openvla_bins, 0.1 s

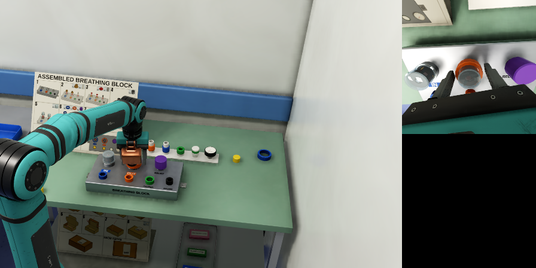R -249 101 1543, -6 82 57, 100 0 10, 67. Base. Camera 1845, 5 -82 -57

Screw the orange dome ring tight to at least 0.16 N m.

128 128 128 130 96 106 155 128 128 128
